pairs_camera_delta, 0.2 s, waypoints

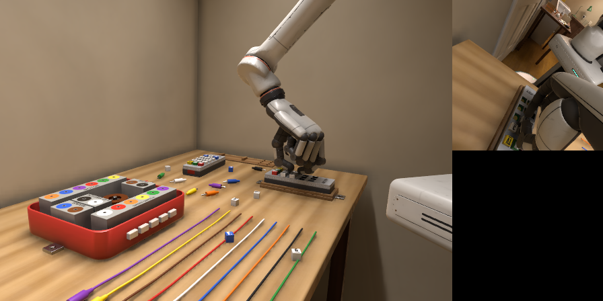R 179 61 866, -9 97 24, 85 20 -48, 0, tips 24 50 155, 26 79 157, 9 64 90, -14 60 80, -31 60 72. Base. Camera 281, 3 -98 -21

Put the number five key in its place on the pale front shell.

position x=+0 y=-3 z=-1 grip=+3 thumb thumb_x=+0 thumb_y=-2 thumb_z=+0 index index_x=+0 index_y=+3 index_z=-1 middle middle_x=+0 middle_y=+0 middle_z=+0 ring ring_x=+0 ring_y=+0 ring_z=+0 little little_x=+1 little_y=-1 little_z=+1 | base forward=+0 left=+0 turn_left=+0.0
